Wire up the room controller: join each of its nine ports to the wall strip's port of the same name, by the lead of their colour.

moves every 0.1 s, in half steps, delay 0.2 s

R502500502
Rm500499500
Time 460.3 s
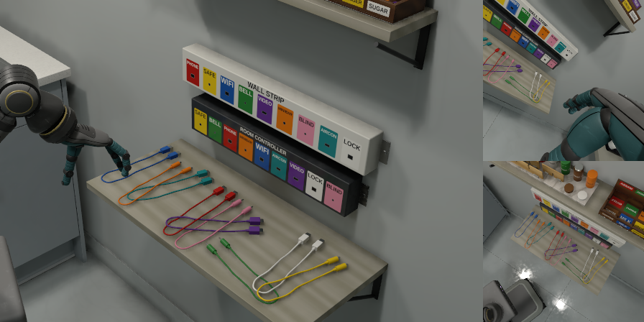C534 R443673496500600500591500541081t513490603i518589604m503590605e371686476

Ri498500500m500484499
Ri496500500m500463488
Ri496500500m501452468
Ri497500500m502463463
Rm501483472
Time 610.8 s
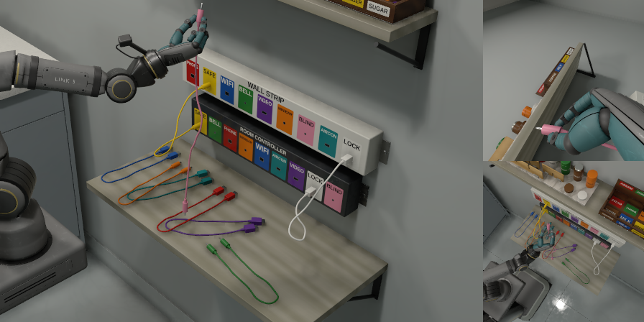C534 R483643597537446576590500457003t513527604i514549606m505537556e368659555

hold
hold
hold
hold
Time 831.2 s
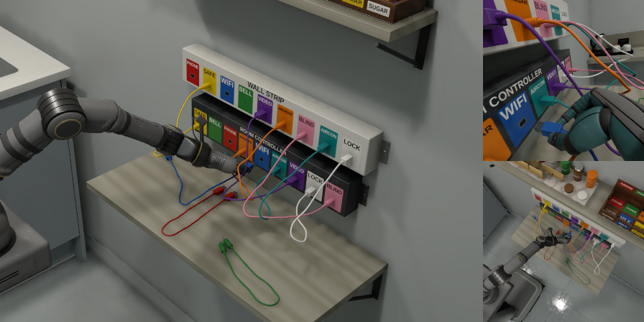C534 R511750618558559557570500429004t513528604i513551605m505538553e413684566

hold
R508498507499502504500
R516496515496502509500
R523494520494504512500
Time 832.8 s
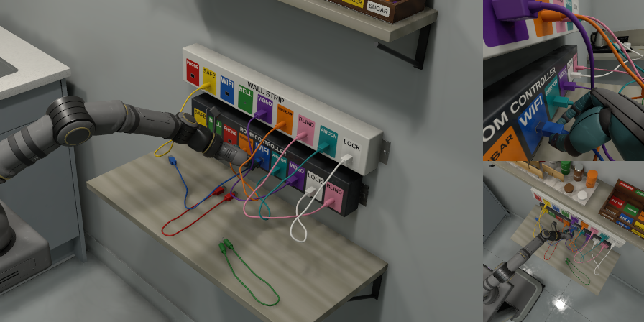C534 R517750623554565553568503427004t511528604i513552605m505538553e416691571

Rt503514495i502485494
R503500503505500493500t503513496i502486495
R505502503515500482500t502512496i502487496
R505506505524500472500i502488496
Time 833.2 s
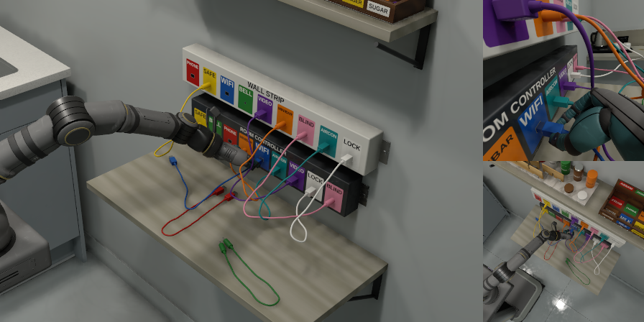C534 R517750623554565554568503427004t511528604i513551605m505538553e416691571

R503508505529498467500
R503510505531498464500t503511497i502488496
R501510504531498464500
R501508504531498464500t503510497
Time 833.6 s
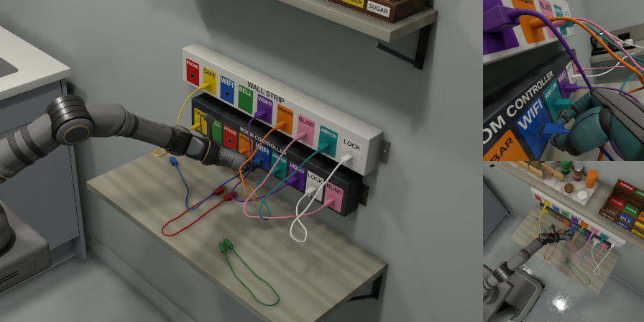C534 R517750624563547561569502427003t510529604i513552605m505538552e416691571

R501508504531496464500i502489496
R501506506526496470500
hold
R501500504508498492500
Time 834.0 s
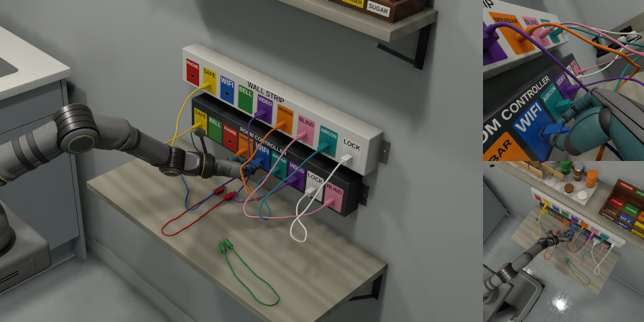C534 R517750624570522568570500428004t511528604i513552605m506537552e418695570

hold
hold
hold
R504498509t504518493i504480492m500500502
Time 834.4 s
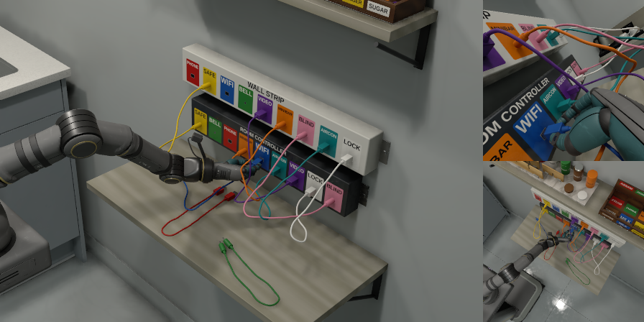C534 R517750624570514570570500429004t511529604i513552605m506537552e420698569

R507498513t505529486i506470485
R508498517t506533482i505466480m500500501
R509496521i500466480
R512498524i505466480
R512500526
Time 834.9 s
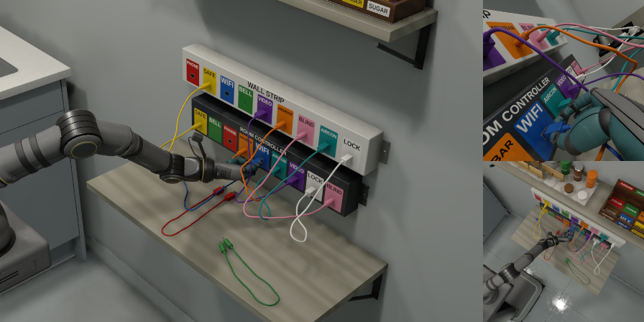C534 R518750624571514569570501429002t510530603i515552605m506537553e420698570

R512500524
hold
hold
hold
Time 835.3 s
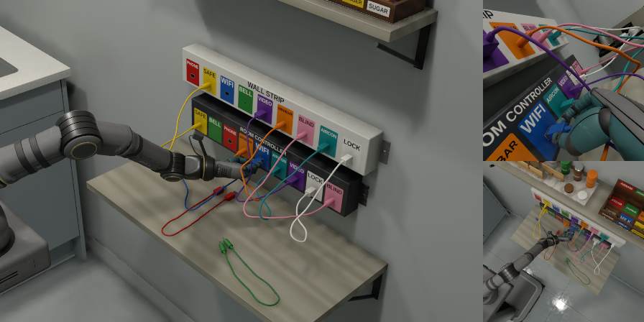C534 R518750625571514569570501428001t509531603i513552605m506538553e420699570

hold
R505502515
R501504506500500500500t507528486i506469483
R497506495t505512495i503484493m500500503
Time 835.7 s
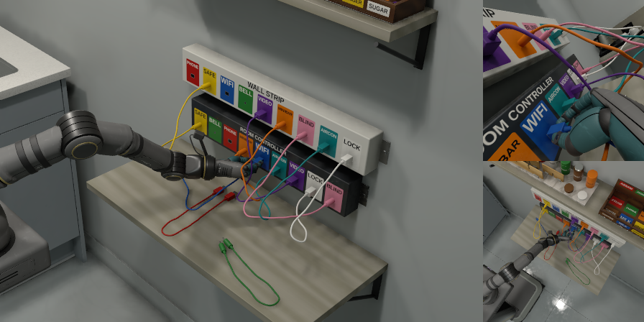C534 R518750626571514569570500428002t509531603i513552605m506537553e420699571

R497506495t504495500i500501499m500499508
Rt503490501i499506500
Rt502489501i498507500m500499508
Ri499506500m499501506
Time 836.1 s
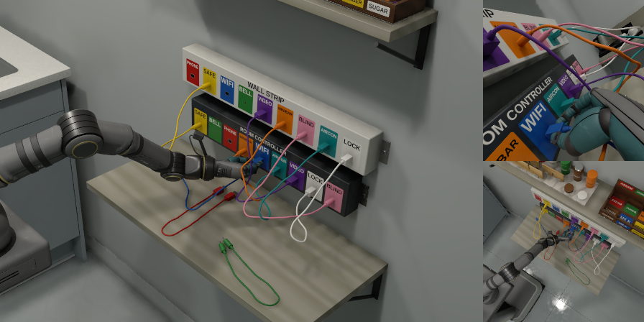C534 R518750625571514569569500428003t511529603i514553605m506537555e420699570

Rt500497501i500502500m499502506
R501498496m499502504
R493484489498500502500i500499500m500502504
R480468482497500505500m500502503
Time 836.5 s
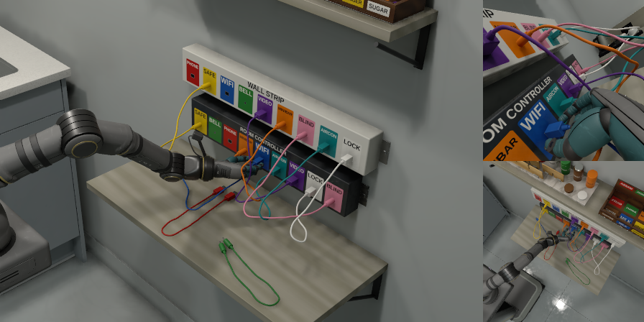C534 R517750625571514569570500428016t513519604i513560605m505536562e420699570

R452452470490498512500
R421444458482496518500m500500499e440394460
R392450448477496524500
R375466444475494524500m500500498
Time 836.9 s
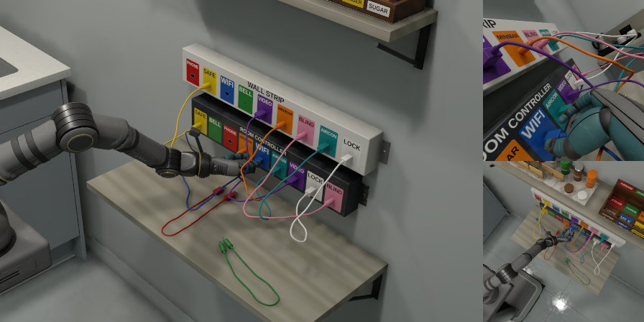C534 R514746622571518569570501428016t513520605i513559605m505537565e417691568

R369492445475490524500m500499498
R369520447478484521500t500501499i500501500
R388558455481476516500t500501500i500499501
R409592469484468512500i500499500
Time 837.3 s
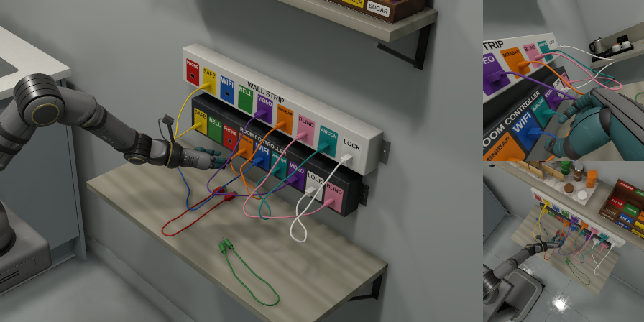C534 R494740613564537567572500431016t513520605i513559605m505537563e401672561

R437614492490458508500i500499500
R452620515493448506500
R460606542498440502500
R461586566500436502500e573568467
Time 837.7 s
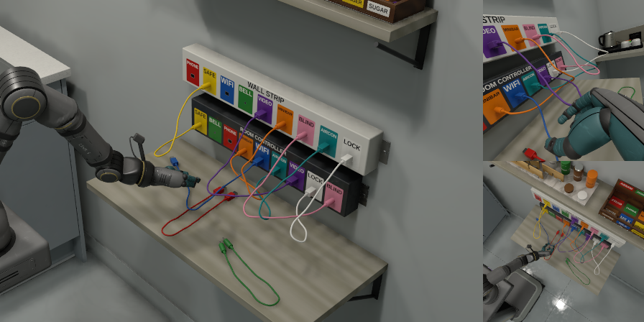C534 R476754607549549573583500445014t513520605i513558605m505536562e398669557

R462560588500436500500e560564476
R464544604500436500500e549558489
R466530616500438500500
R470520623500440500500
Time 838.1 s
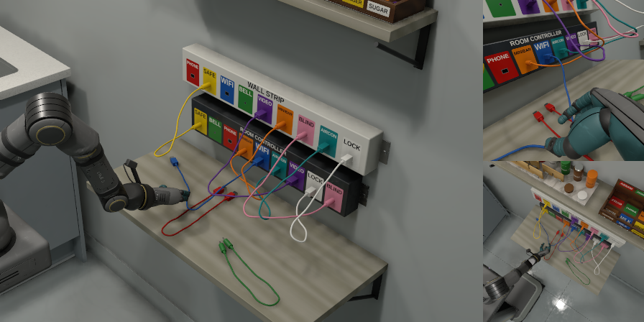C534 R468770618518550585598500479014t513521605i513558605m505536562e411681552

R477514628500446500500
R485508624500452500500
R491504607500464500500
R496502583500474500500
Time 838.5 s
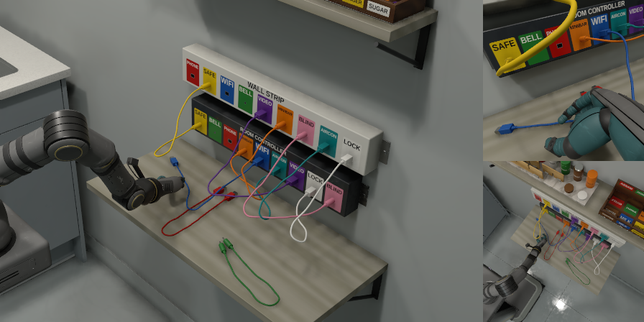C534 R461775639487550586599500515014t513521605i513558605m505536562e418691554

R499500549
R501500522500494500500
R501498506
hold
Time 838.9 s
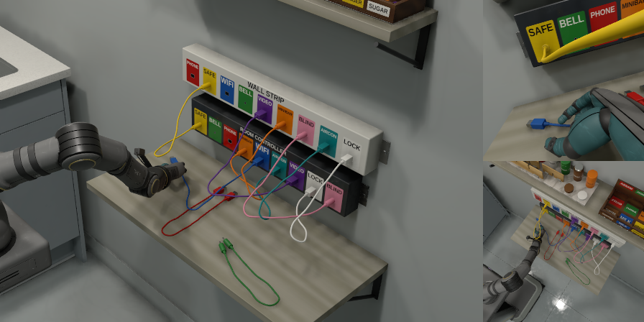C534 R459776655471550582594500533014t513521605i513558605m505536562e422699558

hold
hold
hold
R500498500
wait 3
R503500512500498500500
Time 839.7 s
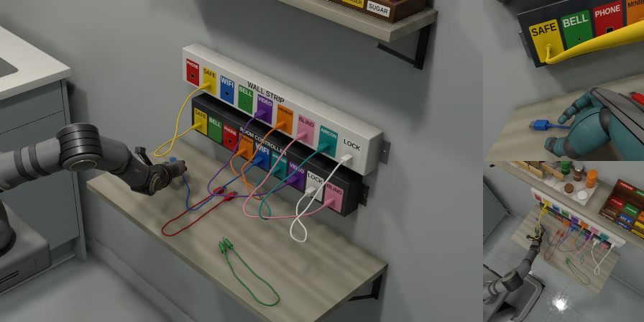C534 R459775655471550582594500533014t513521605i513558605m505536562e422699558

R505504523500494500500
R507508541500490500500
R510512553500488500500
R512516561500490498500
R513522557500492498500
